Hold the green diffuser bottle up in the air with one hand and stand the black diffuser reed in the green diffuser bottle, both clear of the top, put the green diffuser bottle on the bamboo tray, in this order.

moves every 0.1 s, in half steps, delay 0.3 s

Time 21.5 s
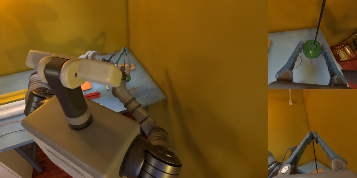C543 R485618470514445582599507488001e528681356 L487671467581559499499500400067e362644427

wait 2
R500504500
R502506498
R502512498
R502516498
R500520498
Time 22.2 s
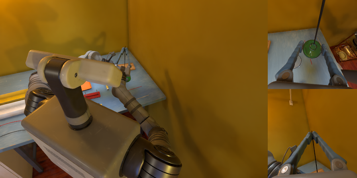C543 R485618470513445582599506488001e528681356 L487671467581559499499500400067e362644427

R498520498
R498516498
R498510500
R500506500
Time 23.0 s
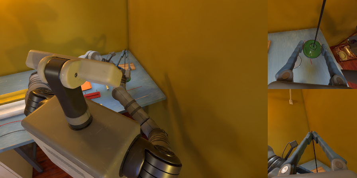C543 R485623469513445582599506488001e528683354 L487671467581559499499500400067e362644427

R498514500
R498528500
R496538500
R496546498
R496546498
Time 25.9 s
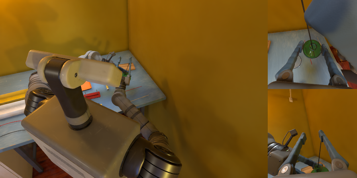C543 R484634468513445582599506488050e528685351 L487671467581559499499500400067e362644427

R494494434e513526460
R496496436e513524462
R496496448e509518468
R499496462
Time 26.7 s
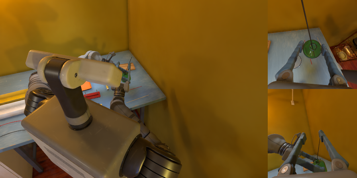C543 R483633451513445582599506488050e530693340 L487671467581559499499500400067e362644427

hold
L498502510500498502500
L495504524500494502500
L492510550500490502500
L489514574500484504500
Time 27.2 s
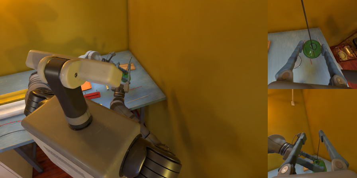C543 R483633450513445582599506488050e530693339 L487671467581559499499500400067e362644427

L484518598500480504500
L482522615500476506500
L477526625500472506500
L479526631500472508500
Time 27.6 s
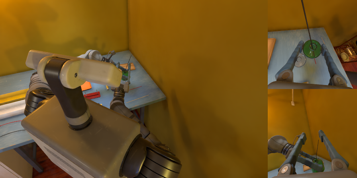C543 R483633450514445582599506488050e530693340 L485672475580560504505500400067e363645428

L477526631500470508500
L477524633500472508500
L477524633500470506500
L477526633500470506500
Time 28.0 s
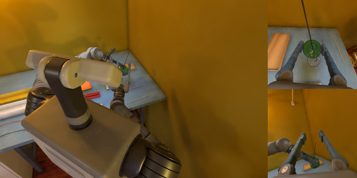C543 R483633450514445582599506488050e530693339 L482676496576563515520499402067e369645431

L477526631500470506500
L477524629500472508500
L480522617500474508500
L482518603500478506500
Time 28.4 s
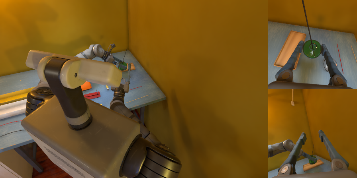C543 R483633450514445582599506488050e530693339 L478681521570566527537499407067e382645437

L487514578500482504500
L490510554500486504500
L495506528
L498502512
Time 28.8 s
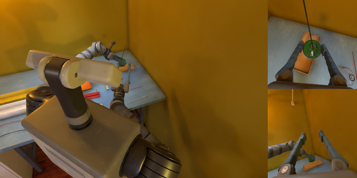C543 R483633450514445582599506488050e530693339 L475685537565568534547499412067e393642440

L500500504
hold
hold
L502506500
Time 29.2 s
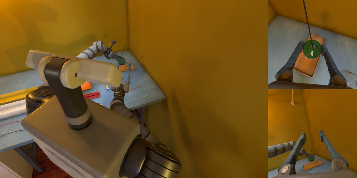C543 R483633450513445582599506488050e530693340 L474686542562569537552500414067e400640442

L502514500
L504530500
L506542502
L508548502
L508548502
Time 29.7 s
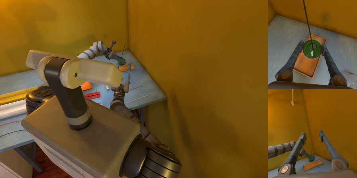C543 R483633450513445582599506488050e530693340 L474688543562569537551500414067e401641442

L504538500
L502530500
L500518500
L500512500500500500520
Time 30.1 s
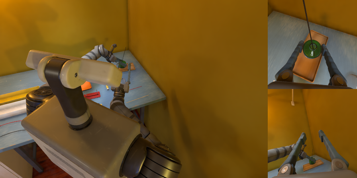C543 R483633450514445582599506488050e530693339 L475695543562569537551500414067e404643441

L500506500
hold
hold
L500504500500500500500
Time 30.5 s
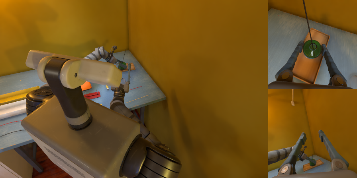C543 R483633450513445582599506488050e530693340 L476698543562569537551500414067e406644441

L500500500
hold
hold
L494494498
L486490493
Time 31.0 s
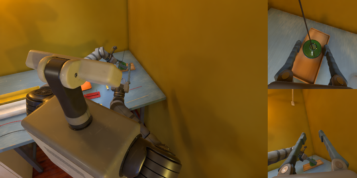C543 R483633450513445582599506488050e530693340 L476698543562569537551500414087e406645441

L473478485
L459468476
L447456468
L439452462
L439452462
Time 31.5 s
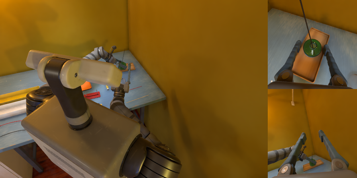C543 R483633450513445582599506488050e530693339 L474697542562569537552500414087e402645441

L445456466
L459466474
L473476483
L486488490
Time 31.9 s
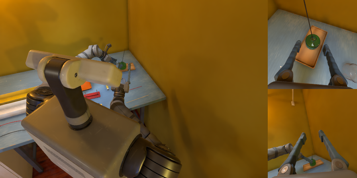C543 R483633450513445582599506488050e531693340 L464689536562569538552501415087e385644438

hold
hold
hold
hold
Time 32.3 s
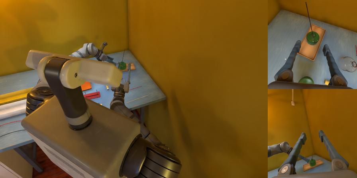C543 R483633450513445582599506488050e531693340 L459685533562569538552500414087e377642436

hold
hold
hold
hold
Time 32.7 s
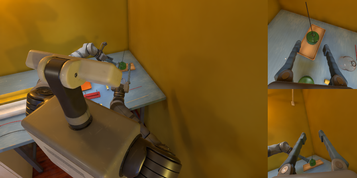C543 R483633450513445582599506488050e530693340 L458684533562569537551500414087e377642436

hold
hold
hold
hold
